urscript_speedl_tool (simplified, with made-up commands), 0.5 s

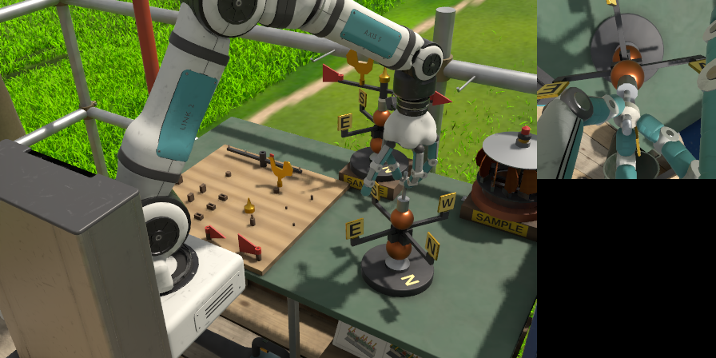R 245 645 989, -1 100 0, 74 1 -68, 18, tips 0 -16 147, 98 -32 141, 10 14 147, -11 14 147, -93 -30 143. Base. Camera 901, -3 54 84, 100 5 0

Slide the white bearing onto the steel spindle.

speedl(in_tool([0.000, 0.001, 0.068, 0.00, 0.00, 0.00]), a=5)
rq_move(250)
set_thumb([0.000, 0.000, 0.000])
set_index([0.000, 0.000, 0.000])
set_middle([0.000, 0.000, 0.000])
set_ring([0.000, 0.000, 0.000])
set_little([0.000, 0.000, 0.000])
set_base([0.000, 0.000, 0.000])
